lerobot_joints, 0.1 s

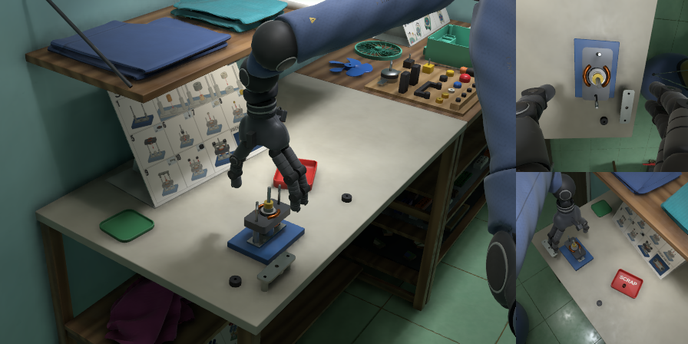R joints 2 135 -4 118 -70 41 -21, 496 -591 148, -9 1 -100, -79 61 8, 140, tips 0 -82 177, 15 80 179, -15 80 179. Torso joints 371. Base. Camera 592 629 904, -5 -86 -50, -100 4 3
{"j1.pos": 1.5, "j2.pos": 134.8, "j3.pos": -3.5, "j4.pos": 117.6, "j5.pos": -69.8, "j6.pos": 41.2, "j7.pos": -21.3, "grip.pos": 92, "thumb_x.pos": 0.0, "thumb_y.pos": -82.3, "thumb_z.pos": 177.1, "index_x.pos": 15.2, "index_y.pos": 79.9, "index_z.pos": 178.8, "middle_x.pos": -15.2, "middle_y.pos": 80.1, "middle_z.pos": 178.7, "t1.pos": 370.8, "forward.pos": 0.0, "left.pos": 0.0, "turn_left.pos": 0.0}

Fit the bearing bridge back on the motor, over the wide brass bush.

{"j1.pos": 4.1, "j2.pos": 134.9, "j3.pos": -0.4, "j4.pos": 121.6, "j5.pos": -69.4, "j6.pos": 41.6, "j7.pos": -16.1, "grip.pos": 82, "thumb_x.pos": 0.0, "thumb_y.pos": -74.6, "thumb_z.pos": 176.6, "index_x.pos": 15.2, "index_y.pos": 69.7, "index_z.pos": 178.3, "middle_x.pos": -15.2, "middle_y.pos": 69.9, "middle_z.pos": 178.1, "t1.pos": 370.7, "forward.pos": 0.0, "left.pos": 0.0, "turn_left.pos": 0.0}
